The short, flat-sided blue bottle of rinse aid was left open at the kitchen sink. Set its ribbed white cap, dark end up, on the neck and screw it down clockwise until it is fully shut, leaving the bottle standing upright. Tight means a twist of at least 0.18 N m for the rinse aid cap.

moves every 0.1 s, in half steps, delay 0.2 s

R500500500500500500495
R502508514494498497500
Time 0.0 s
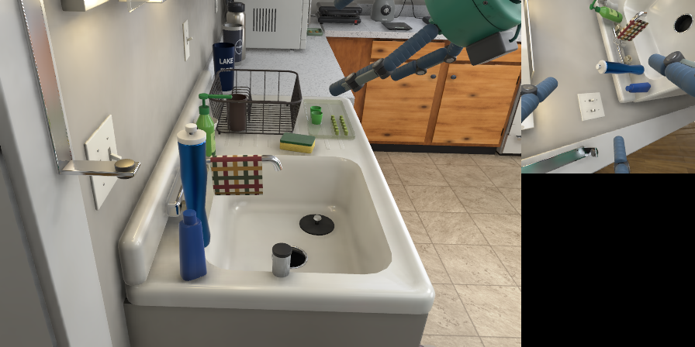C530 R533540395446557562584544532128e689448327

R507522539487498490487
R510536562482496485500
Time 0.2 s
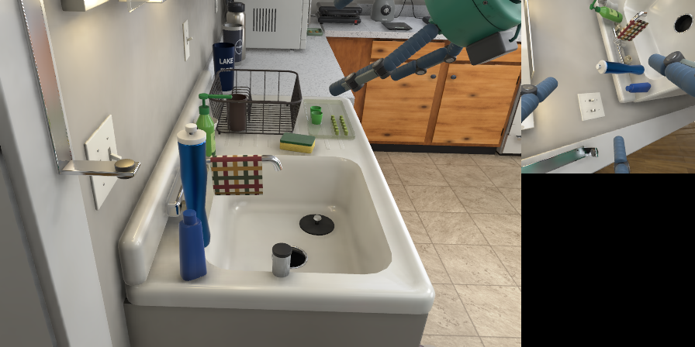C530 R533541395446558562584544532128e689448327

R509542570478494483500
R510542574476494483491
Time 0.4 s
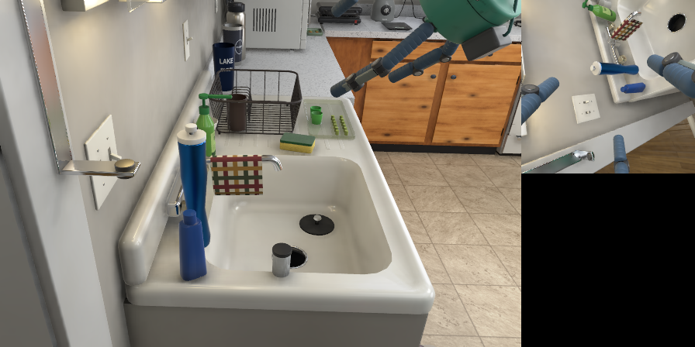C530 R534544400448563557585542531118e687447327

R506546575476494483500
R502552573476494483488
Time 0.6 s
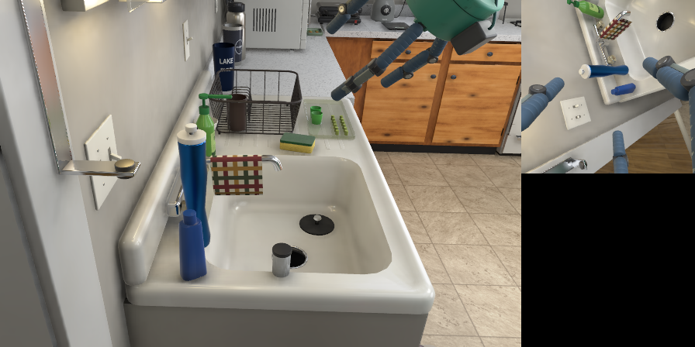C530 R535548408451571550587539529112e682445327

R491566565476494483500
R476578555476494483489
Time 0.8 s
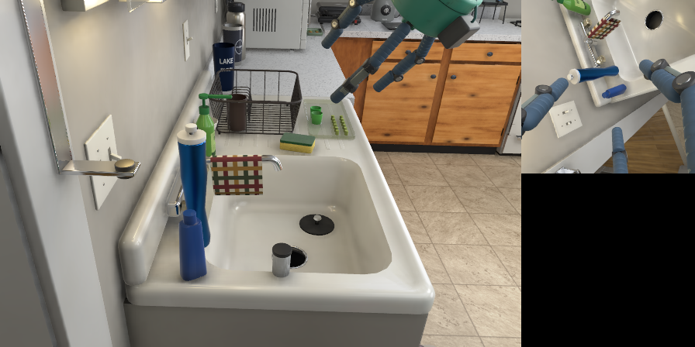C530 R536555418456580540589535528096e670443332

R459590537480496485500
R447592517483496490491
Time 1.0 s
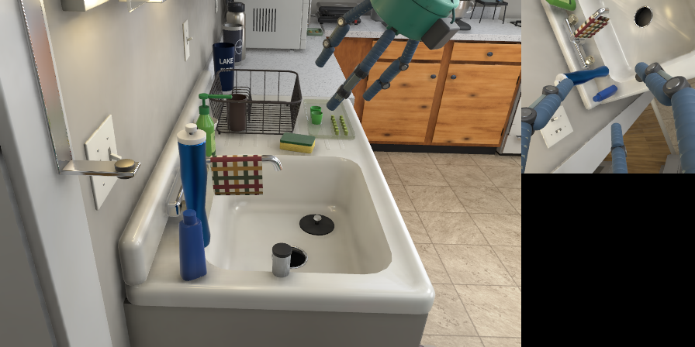C530 R535561423459585534590533527091e665443335

R442590498487496492500
R437588489491496495491
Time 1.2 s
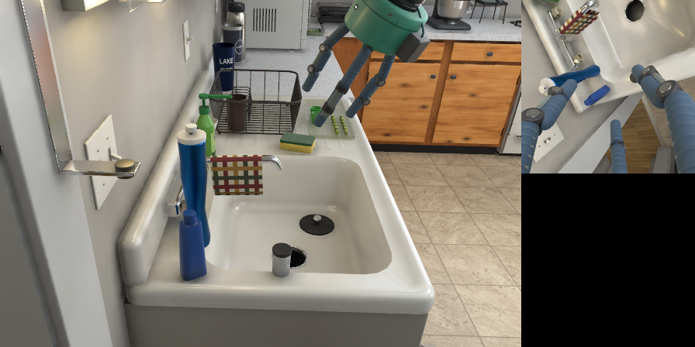C530 R530571426463589526592530526081e654445343

R431586485493498495500
R430582482493498495492
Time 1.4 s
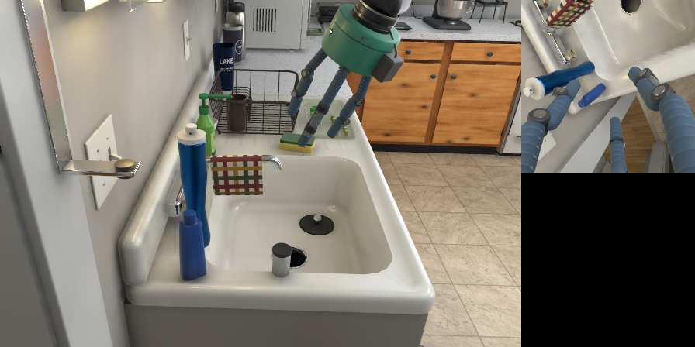C530 R523581426466592521592528526073e644448350

R423574484492498497500
R416566483494498499494
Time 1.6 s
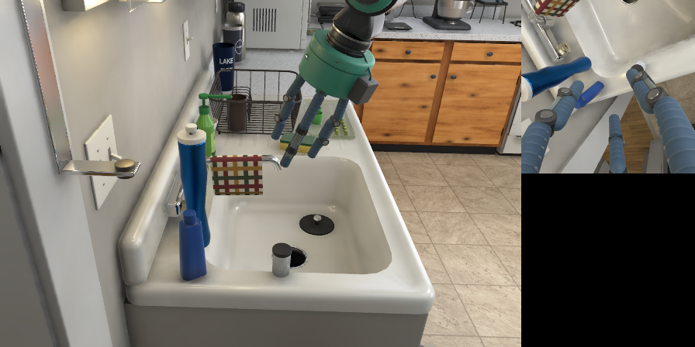C530 R516590424468593519593527526064e634451354

R408554482496498499500
R402544481496498499496
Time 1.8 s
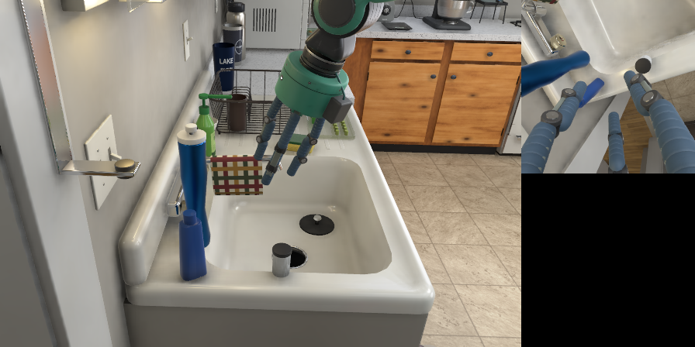C530 R507598423469594516593526526057e625456358

R400532480
R402522481
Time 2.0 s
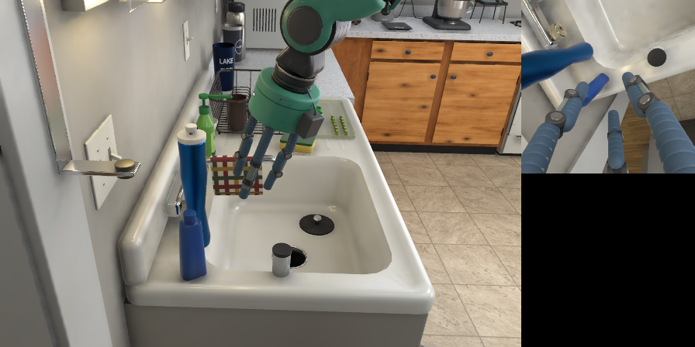C530 R497604421470595514593525526051e615461361

R417514485
R437508487
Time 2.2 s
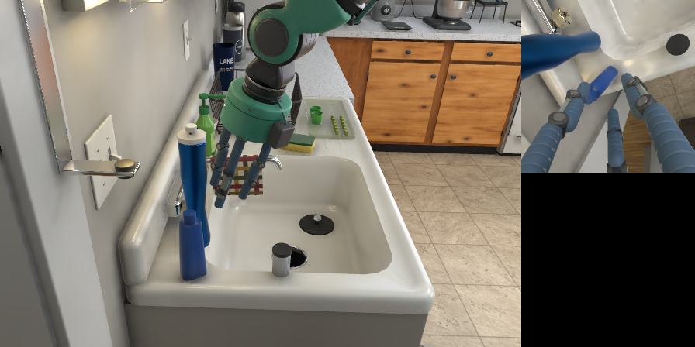C530 R486607419471595513593525526050e607466363

R463504493
R484500496500500502497
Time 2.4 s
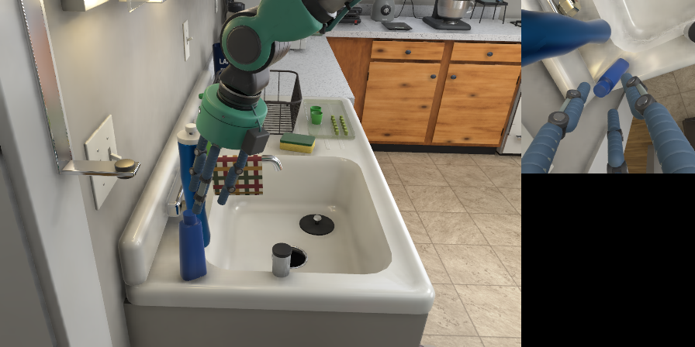C530 R478609417471595513593525526050e600470363

R498496498500500502497
R502496500
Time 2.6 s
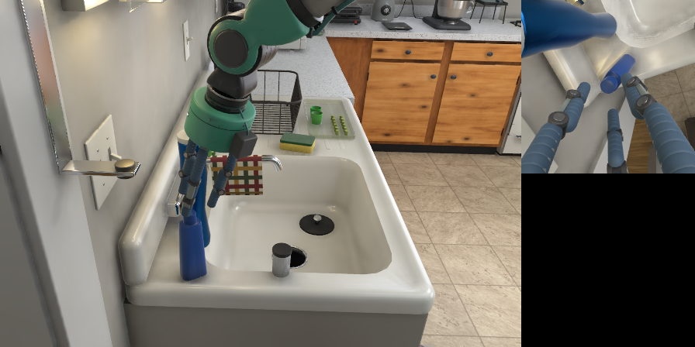C530 R475609417471595513593525526050e597473364

hold
R500500500500500500497
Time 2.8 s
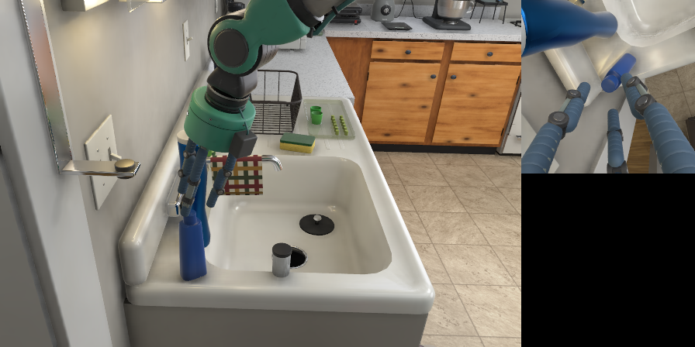C530 R475609417470594513593526526050e597472364

hold
hold
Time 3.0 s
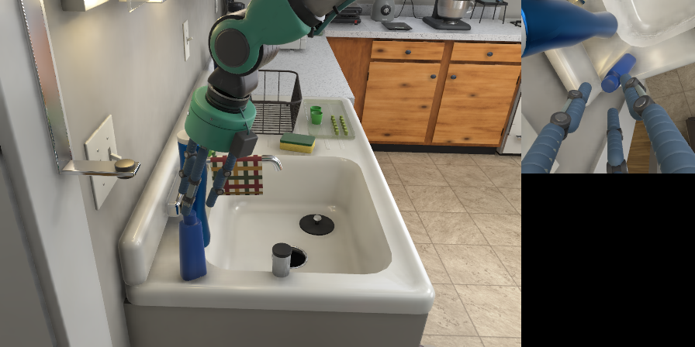C530 R475609417470594513593526526047e597472364

R502498500
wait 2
R496512501
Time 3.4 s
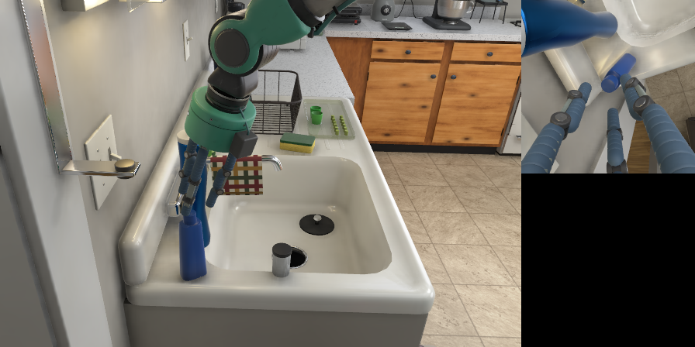C530 R475609417470594513593526526047e597472364

R492524503
R492532503
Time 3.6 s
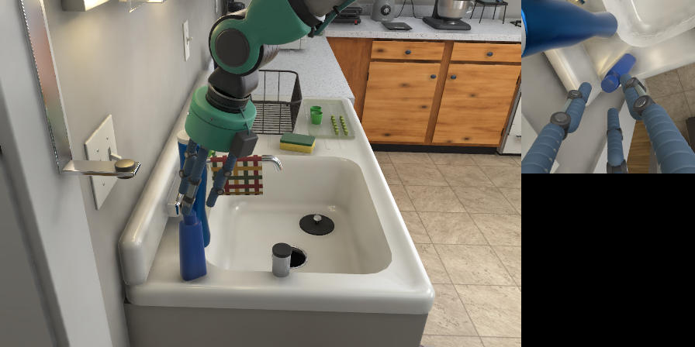C530 R475609417470594513593526526047e597472364

R492528503
R492524503
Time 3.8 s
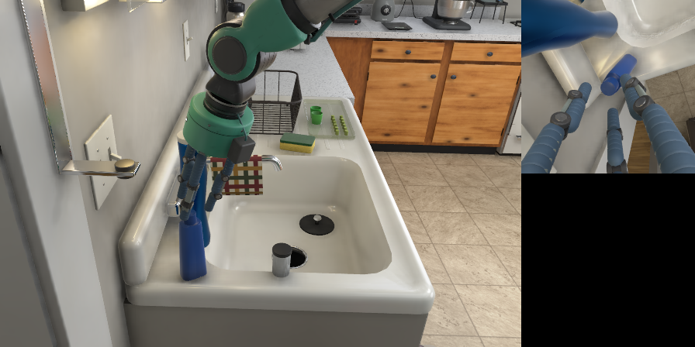C530 R474613417470595513593526526047e595474365

R492522503
R498512502
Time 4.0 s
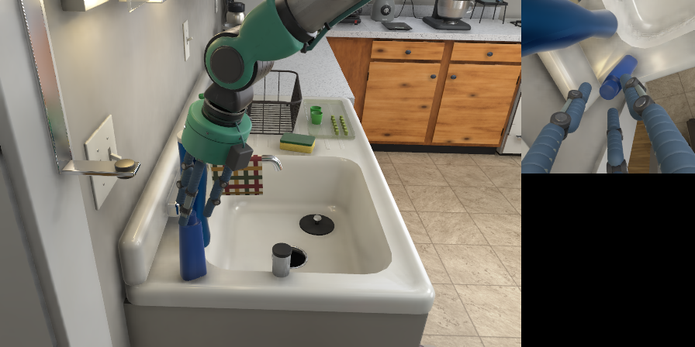C530 R473615417470595513593526526047e594475365

R500504500
hold
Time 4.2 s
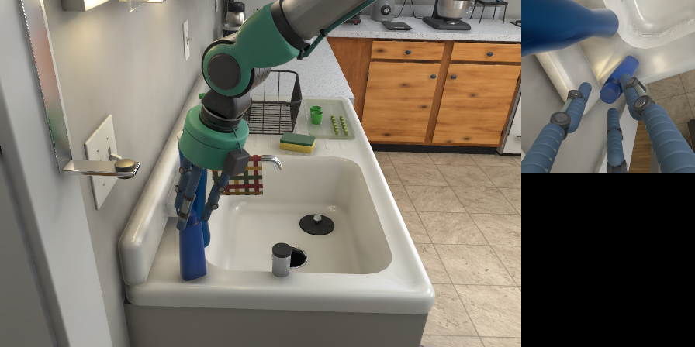C530 R472618418470594513593526526047e592477366

R500500500500500500471
hold
hold
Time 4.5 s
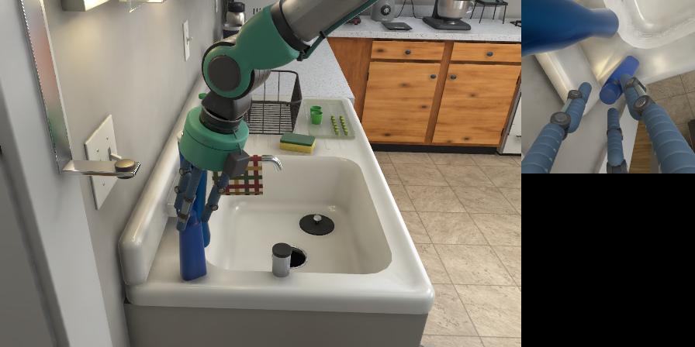C530 R472618418470594513593526526047e592477366

hold
hold
hold
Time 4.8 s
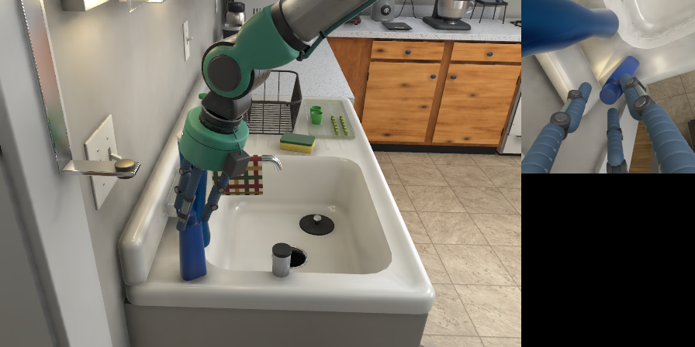C530 R472618418470594513593526526047e592477366

hold
hold
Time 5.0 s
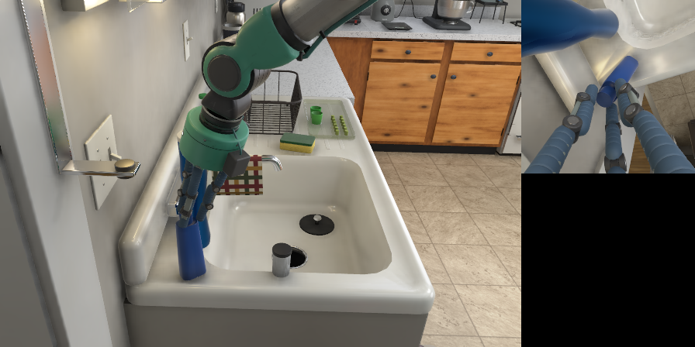C530 R472618418470594513593526526028e592477366

hold
hold
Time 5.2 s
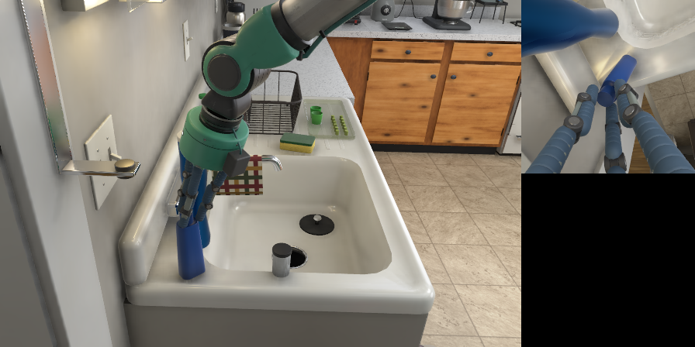C530 R472618418470594513593526526027e592477366

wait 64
R506484501
R515468506
R535468527502504500500
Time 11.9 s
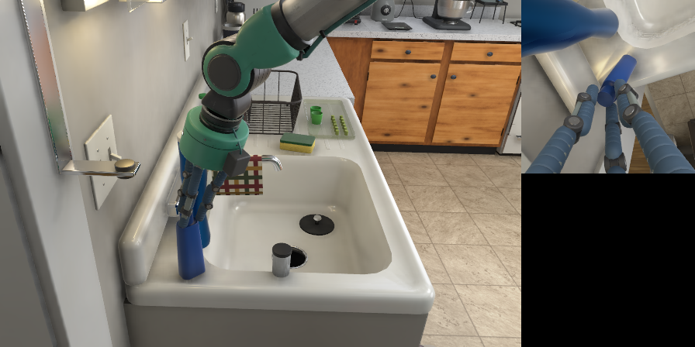C530 R472618418470594513593526526027e592477366

R552482547500508500500
R565492559500510500500
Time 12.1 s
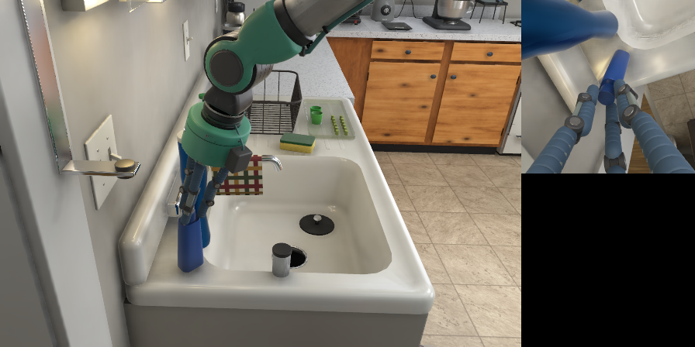C530 R474615418470594513593526526026e594475365

R570492562500510500500
R577492555500510498500
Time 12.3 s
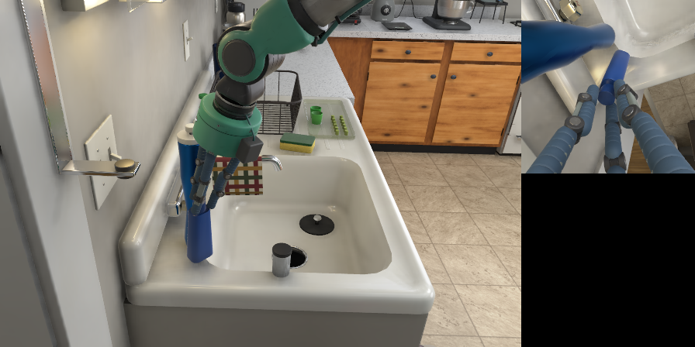C530 R479613423470594514594526523025e598473367

R582496547500510498500
R590494532500512500500
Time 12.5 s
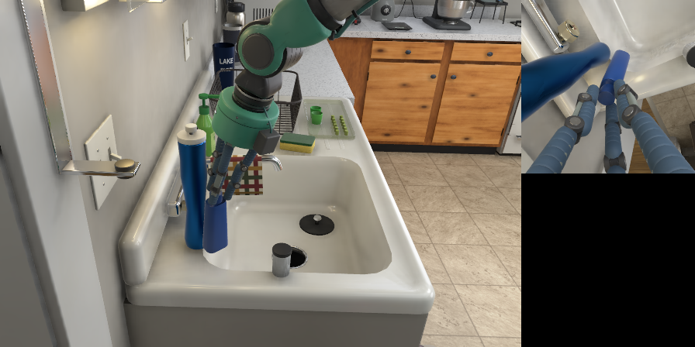C530 R487612430470594515594527520025e602471369

R598494519500514500500
R604498506500514498500
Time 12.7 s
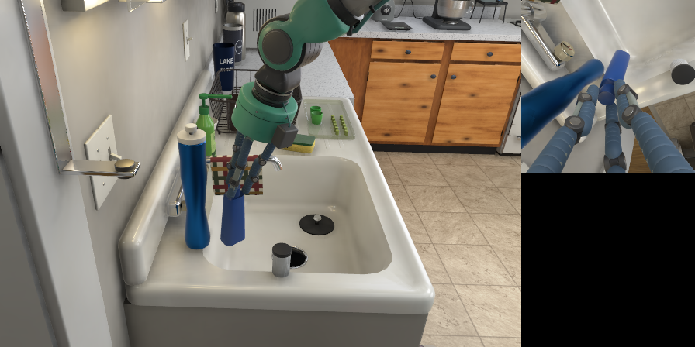C530 R495612435471595516595526516025e607469370

R605498496500514498500
R605498488500516498500
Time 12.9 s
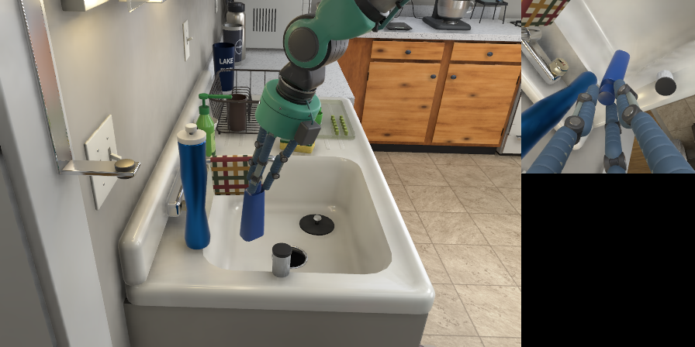C530 R506612437471594517596527511025e613465369

R602500479500514498500
R582504461500512498500
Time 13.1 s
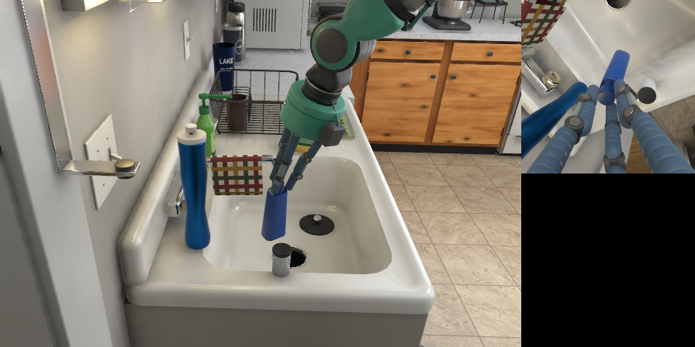C530 R520612437473594519596527505025e623460366

R562504442500508498500
R538506428500506498500
